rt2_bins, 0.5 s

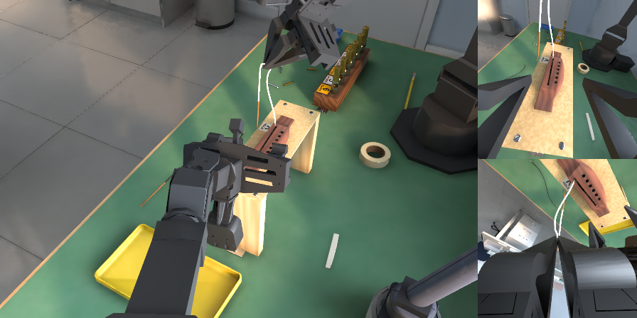R 315 -132 288, 53 20 -83, -71 64 -30, 0. L 282 -57 188, 9 -89 -44, -98 -16 14, 66. Camera 34 399 672, 38 -61 -70, -85 -53 0

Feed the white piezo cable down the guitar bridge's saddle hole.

0 128 129 125 127 128 128 255 128 128 128 128 128 128 1
